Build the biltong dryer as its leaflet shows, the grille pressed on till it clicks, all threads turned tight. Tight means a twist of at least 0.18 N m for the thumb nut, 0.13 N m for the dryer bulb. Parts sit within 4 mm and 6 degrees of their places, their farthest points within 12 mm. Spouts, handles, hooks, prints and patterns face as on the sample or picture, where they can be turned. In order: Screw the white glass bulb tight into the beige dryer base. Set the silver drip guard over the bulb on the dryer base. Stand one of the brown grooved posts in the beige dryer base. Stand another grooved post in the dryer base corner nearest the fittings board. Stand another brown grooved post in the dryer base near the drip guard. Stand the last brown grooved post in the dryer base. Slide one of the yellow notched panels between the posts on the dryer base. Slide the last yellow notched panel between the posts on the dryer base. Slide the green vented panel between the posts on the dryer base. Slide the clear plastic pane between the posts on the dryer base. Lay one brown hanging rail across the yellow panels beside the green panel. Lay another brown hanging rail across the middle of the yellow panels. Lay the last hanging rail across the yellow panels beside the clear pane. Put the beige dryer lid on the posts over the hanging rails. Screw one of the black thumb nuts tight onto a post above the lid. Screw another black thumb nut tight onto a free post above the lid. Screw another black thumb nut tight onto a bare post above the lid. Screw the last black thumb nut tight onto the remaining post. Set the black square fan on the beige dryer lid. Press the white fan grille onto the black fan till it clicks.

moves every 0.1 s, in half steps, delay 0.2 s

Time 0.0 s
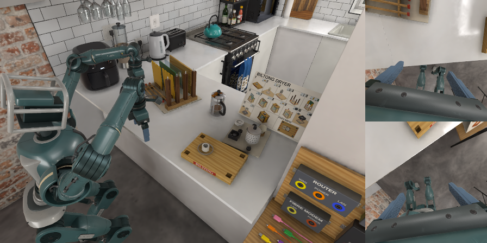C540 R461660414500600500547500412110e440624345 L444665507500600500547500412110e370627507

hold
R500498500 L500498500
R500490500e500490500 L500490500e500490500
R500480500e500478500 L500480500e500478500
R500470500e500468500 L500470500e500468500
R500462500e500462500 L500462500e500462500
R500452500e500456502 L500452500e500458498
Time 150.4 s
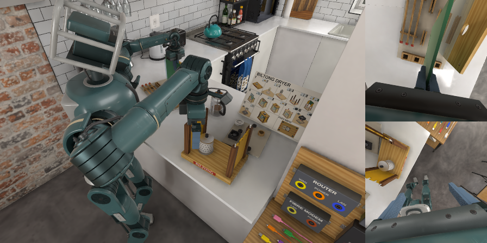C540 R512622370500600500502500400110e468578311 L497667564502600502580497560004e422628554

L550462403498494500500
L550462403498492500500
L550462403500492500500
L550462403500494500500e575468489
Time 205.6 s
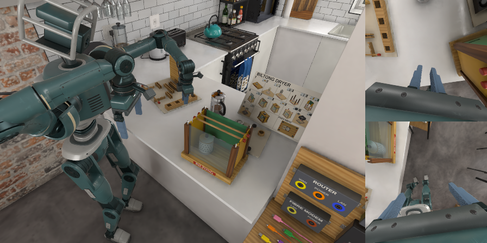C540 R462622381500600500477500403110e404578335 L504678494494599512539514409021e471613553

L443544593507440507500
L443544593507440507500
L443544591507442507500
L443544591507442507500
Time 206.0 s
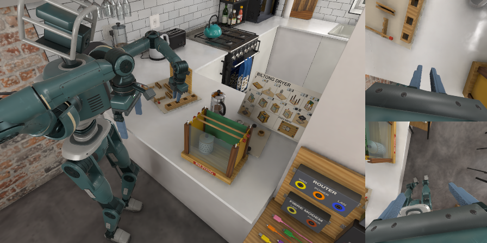C540 R462622381500600500477500403110e404578335 L491687514484598512573520435021e457620568

L443546591505442507500
L443544589503442507500
L443544589501440508500
L443544589501440508500
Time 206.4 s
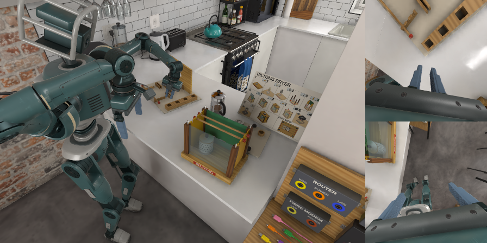C540 R462622381500600500477500403110e404578335 L479697533475597507592526472021e438626578

L444546587501442508500e408524516
L446544588501442508500
L448544586499442508500
L448542586498444510500
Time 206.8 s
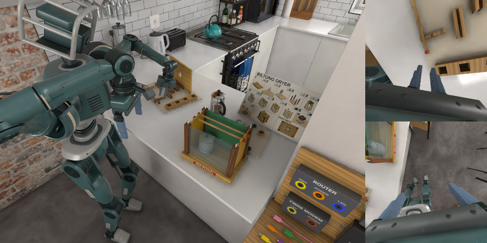C540 R462622381500600500477500403110e404578335 L468706552469595494594531513021e418630582

L451540579501448508500
L460534566501456506500
L477520538501474504500
hold
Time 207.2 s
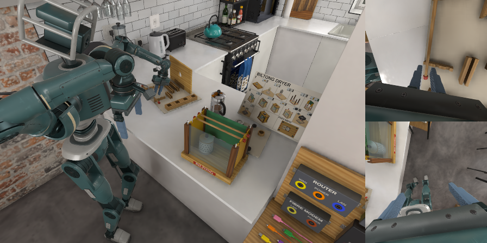C540 R462622381500600500477500403110e404578335 L457715568468593481581537546021e407631582

L500500500500500500500
hold
hold
L495516495
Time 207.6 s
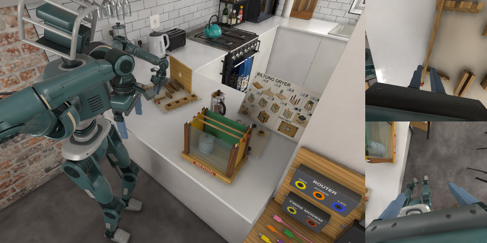C540 R462622381500600500477500403110e404578335 L456715570468593480578537550021e406631582

L491534492
L487542492
L487538494e520488502
L491522496e518488501
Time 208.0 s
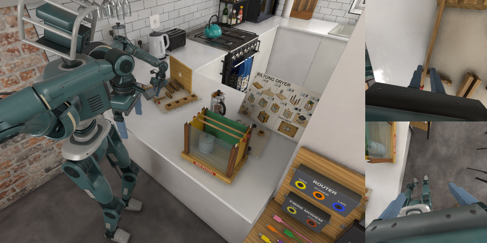C540 R462622381500600500477500403110e404578335 L455721569468593480578537549021e408631582

L498508498
hold
L500500500500500500493
hold
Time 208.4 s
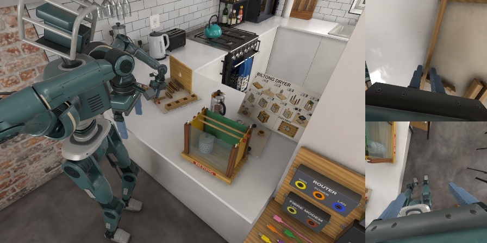C540 R462622381500600500477500403110e404578335 L454724568468593480579537549021e410629583

L500500500500500500493
L500500500500500500495
hold
L500500500500500500497
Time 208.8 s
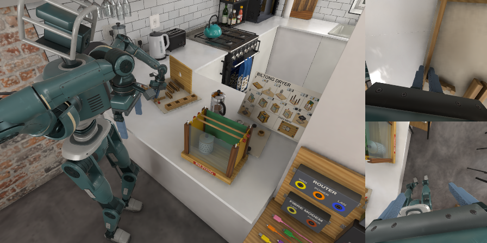C540 R462622381500600500477500403110e404578335 L454724568468593480579537549009e410629583

hold
hold
L500500500500500500497
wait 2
L509474481500512498500
L522448459501526496500
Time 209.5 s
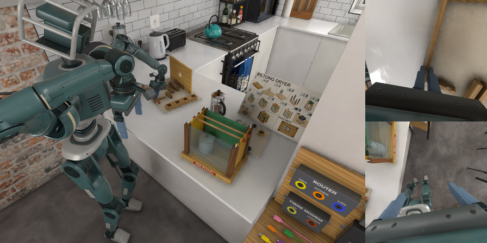C540 R462622381500600500477500403110e404578335 L454724568468593480579537549008e410629583

L536438437501540494500
L544442425501548494500
L547444417501552492500
L547446419501552492500
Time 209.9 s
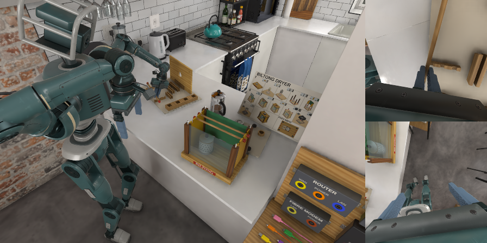C540 R462622381500600500477500403110e404578335 L460713556468594489590534528008e413628583

L547446419499552492500
L547446417499554494500
L550446415499554494500
L550446415499552494500
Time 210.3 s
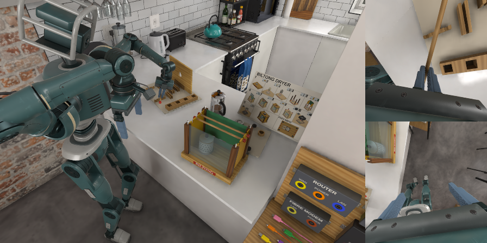C540 R462622381500600500477500403110e404578335 L469703541471596500596529496008e423627582

L550446415499552494500
Re498500500 L549446417497552493500e589476459
L550446415495552493500e583470456
L550446415495552495500e583470448
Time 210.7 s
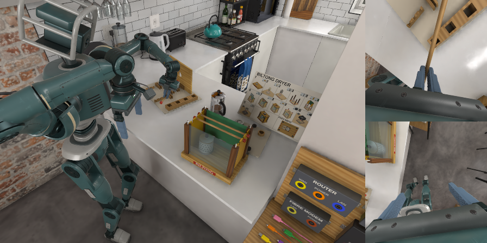C540 R462622381500600500477500403110e404578335 L481690521478597511586524456008e447624574

L548448415494552497500e577470443
L550446414493552495500e570468439
L550446414493552495500e565468434
L550444414493552495500
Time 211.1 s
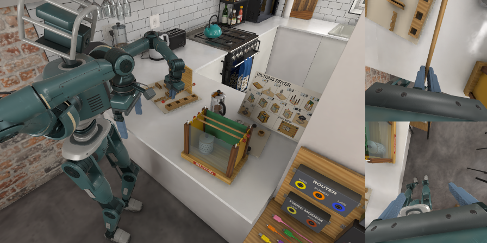C540 R462622381500600500477500403110e404577335 L490680506485598514567520429008e460619566

L550446414495552495500
L551448412495554495500
L551454410492554497500
L552464406491556496500
